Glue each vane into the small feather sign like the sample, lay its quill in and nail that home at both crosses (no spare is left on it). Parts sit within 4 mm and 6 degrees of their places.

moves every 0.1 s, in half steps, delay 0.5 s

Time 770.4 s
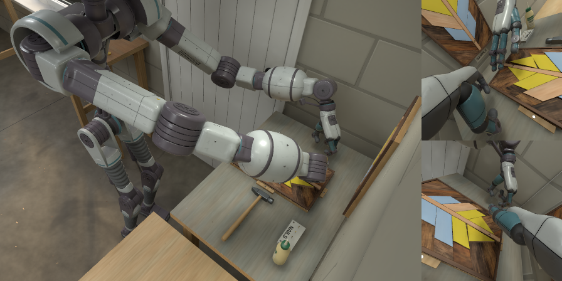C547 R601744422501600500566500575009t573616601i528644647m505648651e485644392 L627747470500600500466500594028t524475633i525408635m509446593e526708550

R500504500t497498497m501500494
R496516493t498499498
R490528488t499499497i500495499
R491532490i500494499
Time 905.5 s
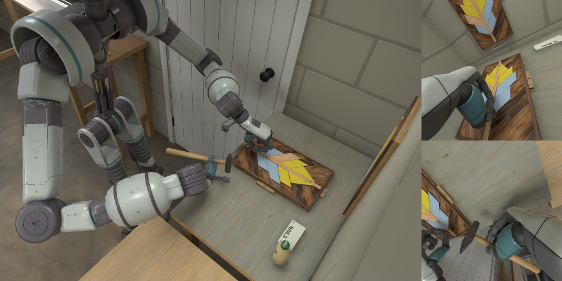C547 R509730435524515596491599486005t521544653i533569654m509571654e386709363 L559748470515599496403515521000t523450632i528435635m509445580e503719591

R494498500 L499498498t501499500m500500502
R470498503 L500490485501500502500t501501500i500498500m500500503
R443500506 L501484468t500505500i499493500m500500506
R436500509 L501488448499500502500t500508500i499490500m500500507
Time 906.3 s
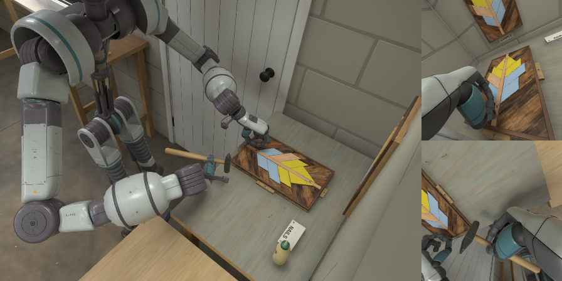C547 R505730435524516596491599486005t521544653i533569654m509571654e380708362 L558749473514599497402514516000t524452632i528433635m509445586e503720590

L503506434499500502500t500499500
L501508441
L498514451
L498520471500500500500
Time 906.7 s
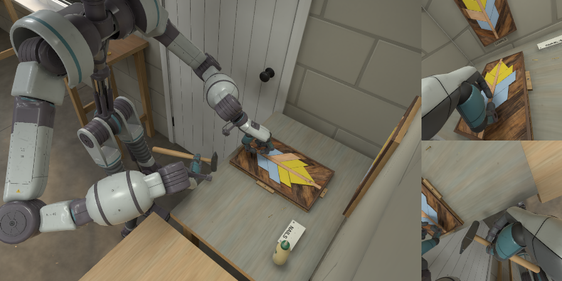C547 R495730436524516596491599486005t521544653i533569654m509571654e373706360 L558749460511599497402512516004t524459633i527424635m509446593e506724575

Rt505531487m499488494 L499524490
L502516499498500501500
hold
hold
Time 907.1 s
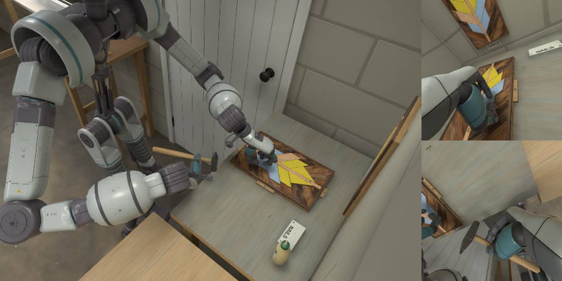C547 R496730436524515596491599486005t521544653i533569654m509571654e373706360 L559751446510599497402510516003t524459633i527425635m509446593e507726562

hold
R499500498 L499512502
L499520504e498498509
L499522504
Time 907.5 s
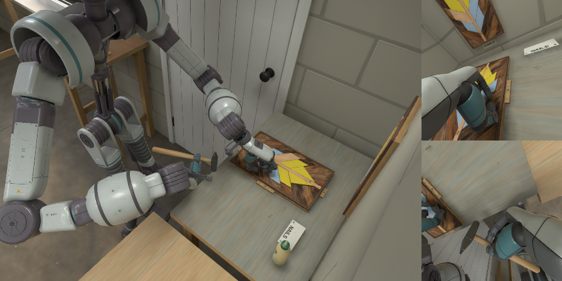C547 R496730436524516596491599486005t521544653i533569654m509571654e373706360 L559755444509600496402510516003t524459633i527425635m509446593e506727561

L501514504
L499512502
L500504500
Lt500499500i500502500
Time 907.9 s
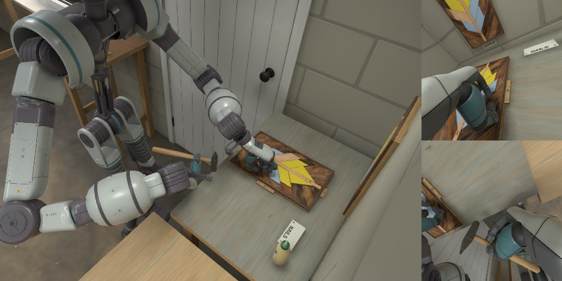C547 R496730436524515596491599486005t521544653i533569654m509571654e373706360 L559756444509599496402510516003t524459633i527425635m509446593e505727562

Lt500496500i500505500
hold
Lt500496500i500505500
Lt501497500i501505500
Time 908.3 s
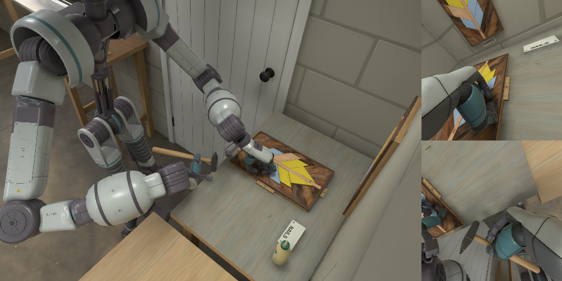C547 R495730436524515596491599486005t521544653i533569654m509571654e373706360 L559758444509599496402510516002t524458633i527425635m509446593e505727563

Lt501497500i501505500
Lt500497501
Lt500497500
Lt500496500
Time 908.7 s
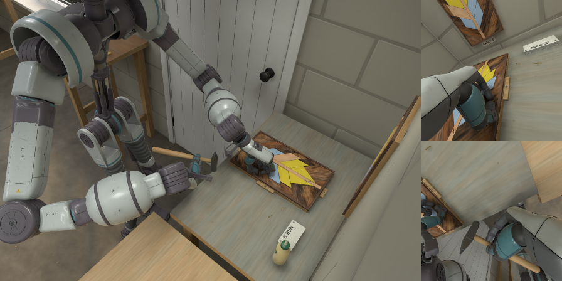C547 R495730436524515596491599486005t521544653i533569654m509571654e373706360 L559758444509600496402510516000t524455633i527430635m509446593e505727563

Lt500499499i500502499m500500499
Lt501498498i501504498m500500496
hold
Lm500500496
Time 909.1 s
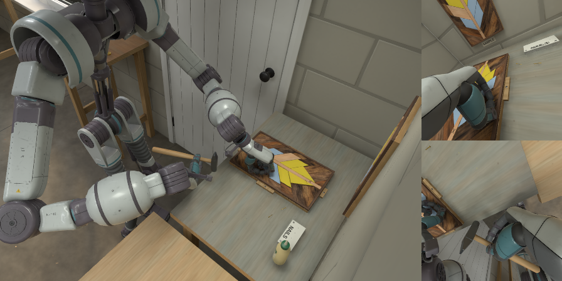C547 R496730436524516596491599486005t521544653i533569654m509571654e373706360 L559758444509599496402510516000t524452633i528434636m509446593e505727563

Lm500500496
L500498500i500503499m500500496
L500496500m500500496
L500492500m500500496
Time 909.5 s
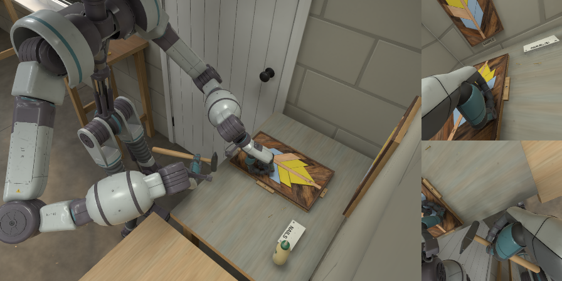C547 R496730436524516596491599486005t521544653i533569654m509571654e373706360 L559759444509599496402510516000t524451632i529435635m509445590e505727563

L500488500t500497499m500500497
L500484500m500499497
L500482500
L500476500
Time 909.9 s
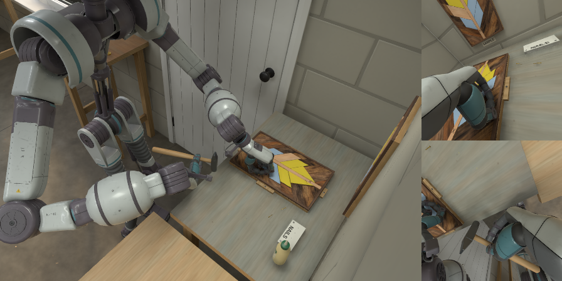C547 R496730436524515596491599486005t521544653i533569654m509571654e373706360 L559758444509599496402510516000t524451632i528436635m509445585e505727563

L500476500
L500484500t500499500i500501499m500500501
Lm500501502
Lm500501503
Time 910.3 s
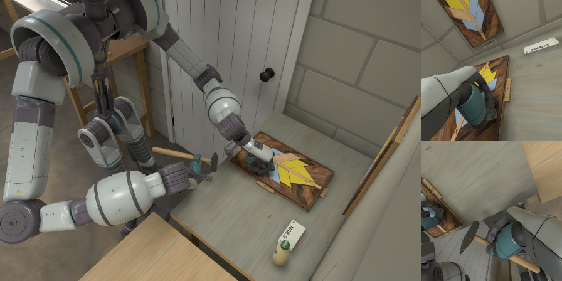C547 R496730436524516596491599486005t521544653i533569654m509571654e373706360 L559755444509599496402510516000t524451633i528436635m509444581e506727562

Lm500501503
L500498500
L499492504490498501500
L501486510480498502500m500500501
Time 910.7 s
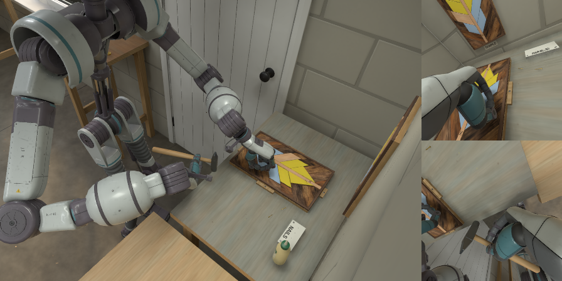C547 R496730436524515596491599486005t521544653i533569654m509571654e373706360 L559752444509599496402510516000t524452633i528435635m509445581e506726562

L500488521472496504500
L498492530466494506500e471508569
L498498536464494505500
R503498503 L499500540461496503500
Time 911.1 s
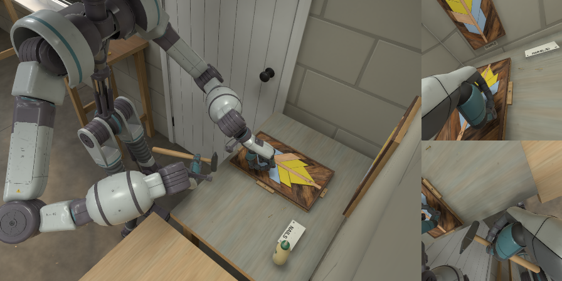C547 R496730436524515596491599486005t521544653i533569654m509571654e373706360 L559751444509599494402510515000t524452633i528435635m509446584e506726563

R519498515 L499500540462496505500
R540498530502502499500 L499500540464494505500
R554498540504504501500 L499502540464494505500
R559500545 L499504540462494505500
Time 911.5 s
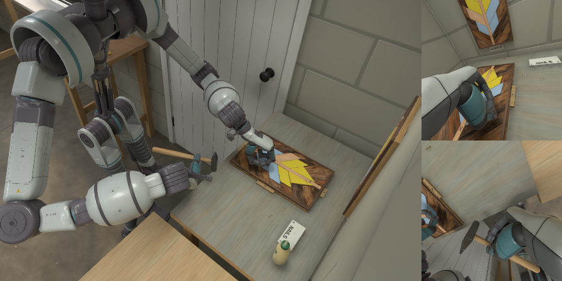C547 R496730436524515596491599486005t521544653i533569654m509571654e373706360 L559749449507596471401510509000t524452633i528435635m509446585e500728576

R561498544502502501500 L499504540462494505500e443498567
R559498545504502501500 L499502538463496503500
R559498545504504501500 L499502538463496503500
R557500546502504501500 L497504538462494505500
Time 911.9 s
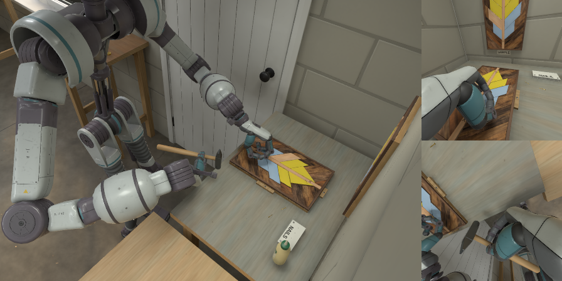C547 R503730441525514596491599488005t521544653i533569654m509571654e381710363 L558748456506585447400509503000t524452633i528435635m509446585e488729592

R559496545502504501500 L497504538462494505500
R559498545504504501500 L498504536464494505500
R559498545 L499508532468494503500
R559498543502504501500 L499512525471496502500
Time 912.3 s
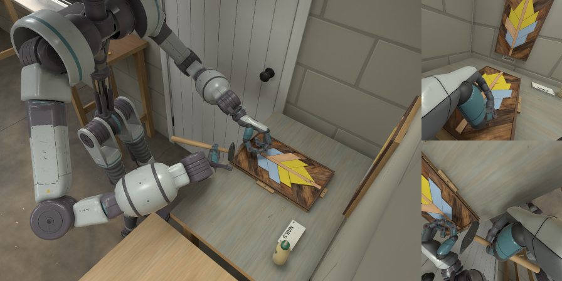C547 R516730451526512596490599491005t521544653i533569654m509571654e395716370 L558748464506567426400506497000t524452633i528435635m509446585e476729605

R559498543502504501500 L499514517480496502500
R557500544504502501500 L499518511490498501500
R549498540504502499500 L499522504
R540496530502504499500 L500524500
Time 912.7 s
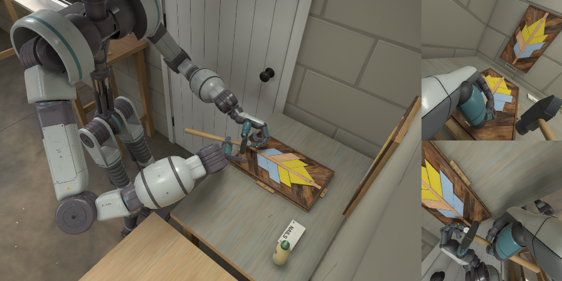C547 R528729461528509596489599494005t521544653i533569654m509571654e409720377 L558748471508546412400501492000t524452633i528435635m509446585e462731610

R522500517 L500518500t500499499i500501499
hold
hold
hold
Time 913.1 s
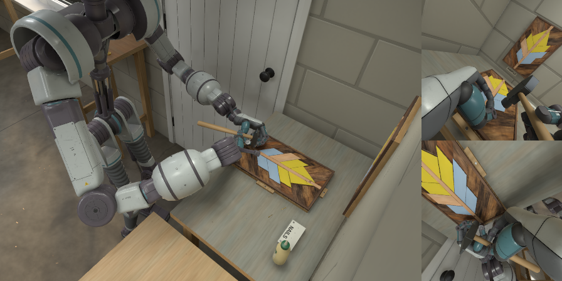C547 R541729470529507595488599496005t521544653i533569654m509571654e421722384 L558751473509538408400500491000t524452633i528435635m509446585e456732610

hold
L500500500
hold
L499500502
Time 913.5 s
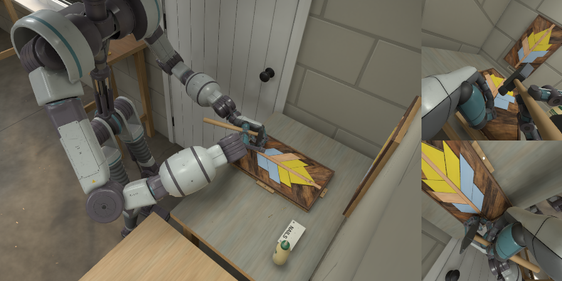C547 R543729473531507595488599497005t521544653i533569654m509571654e423722386 L558753473509538408400500491000t524452633i528435635m509446585e455733610

L499502504
L499504504
L501506502
L502506501
Ri497481492 L502506499
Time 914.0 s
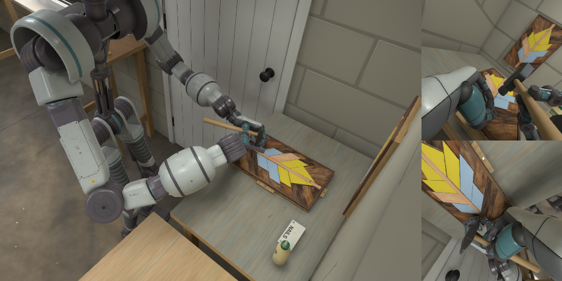C547 R543729473531507595488599497005t521544653i533569654m509571654e423722386 L558753474509538408400500491000t524452633i528435635m509446585e455733610

hold
hold
Rt506531487i495484493m498486494
L500500500
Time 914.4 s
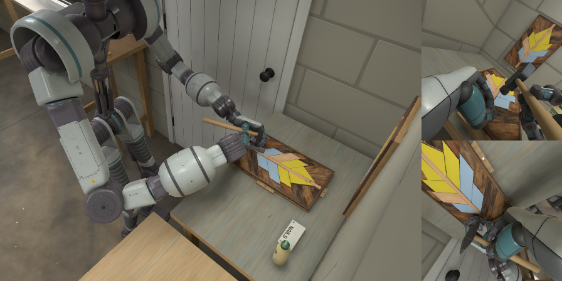C547 R543729473531507595488599497005t521544653i533569654m509571654e423722386 L558754474509538408400500491000t524452633i528435635m509446585e455733610

hold
Ri495483492m499488494 Lt501498500i501502500
hold
Li500502499
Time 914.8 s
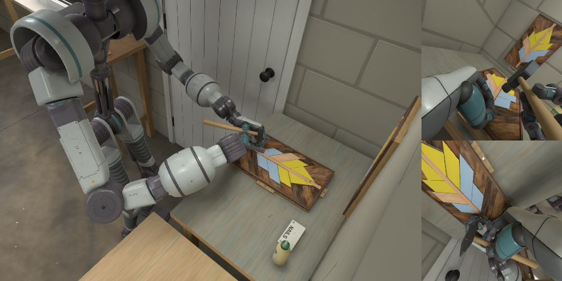C547 R543729472531507595488599497005t521544653i536567654m509572654e423722386 L558755474509538408400500491000t524452633i528435635m509446585e455733610

hold
hold
Lt500499499
hold
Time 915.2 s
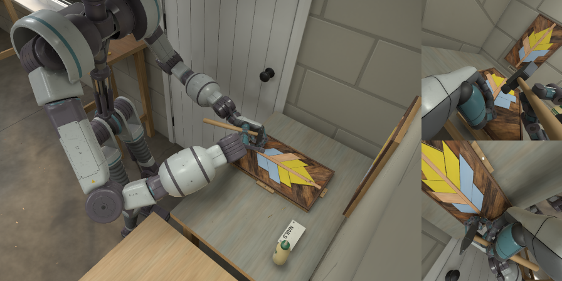C547 R543729472531507595488599497005t521544653i535568654m508571654e423722386 L558755474509538408400500491000t524452633i528435636m509446585e455733610

hold
Li500501499
hold
hold
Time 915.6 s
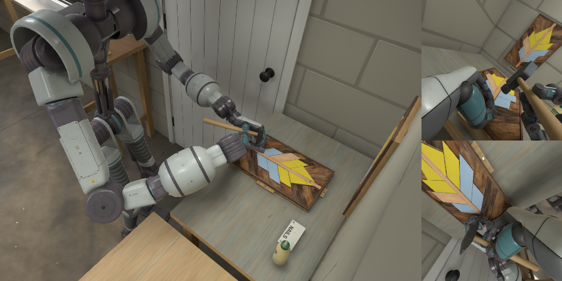C547 R543729472531507595488599497005t521544653i535568654m508571654e423722386 L558755474509538408400500491000t524452633i528435635m509446585e455733610

L500496500e506496505
L500490500t500498500i500502500e508494506
L500488500
L500488500i500502499
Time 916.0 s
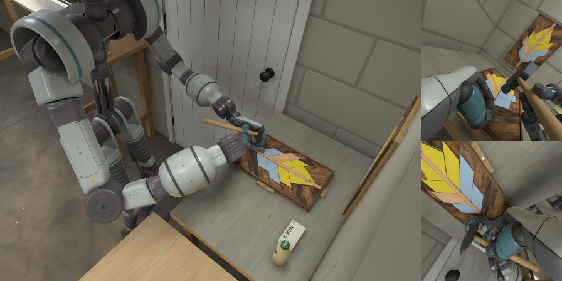C547 R543729472531507595488599497005t521544653i535568654m508571654e423722386 L558755474509538408400500491000t524452633i528435635m509446585e455733610

L500488500
Ri495482492 L500488500
hold
hold
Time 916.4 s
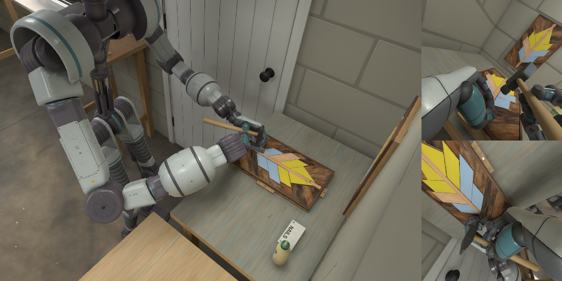C547 R543729472531507595488599497005t521544653i535568654m508571654e423722386 L558753474509538408400500490000t524452633i528435636m509446585e456732611

R495498497 L498500501
R476498482 L495498497509500502500
R451498462500498500500 L493496492521498500500
R428498442 L490494486531498499500t501498499
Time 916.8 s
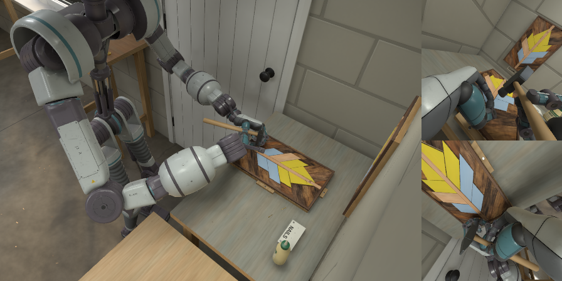C547 R543729472531507595488599497005t521544653i535568654m508571654e423722386 L558751474509538408400500491000t524452633i528435635m509446585e456732611

R417500433500496500500i495481491 L484496482535498500500
R414500429 L484494482537498499500m500500499e545496484
R414498429502496499500 L485498484538498501500t501497499i501503499e548498479
R413498432502496499500 L489496484538498501500i501503498m500499498e550502471
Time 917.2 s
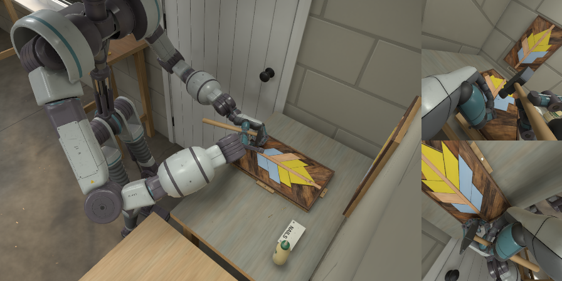C547 R540729470531507595488599496005t521544653i535568654m508571654e418722383 L558751474509542410400500490000t524452633i528435635m509446585e458731611

R413498432 L489496483538498501500m500499498
R414498429500496500500 L486496481538498501500i500504498m500500498
R417498433 L486496481538500501500m500500498
R433500445502496499500 L486498481538500501500
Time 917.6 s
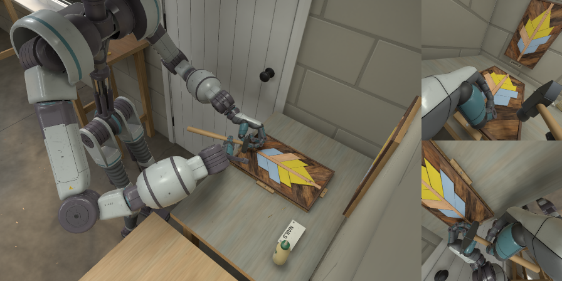C547 R523729456529508595488599496005t521544653i534568654m507571654e399719373 L555751471510563423401503489000t524452633i528435635m509446584e466731608

R451500462 L486500481538498501500t500497498
R475500480 L488500481539498499500
R494498493 L488500481539498499500e546504430
L488502481538498501500
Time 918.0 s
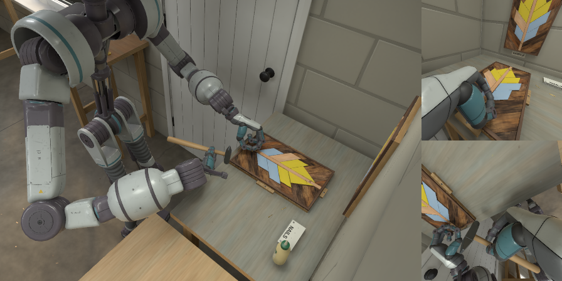C547 R504728441527507596488599496005t521544653i534568654m507571654e379711364 L552751468510582443401504488000t524451633i528436635m509445582e475733598

L489502483538498501500
L491504484534500502500
L492504486528500502500
L493510492519500501500
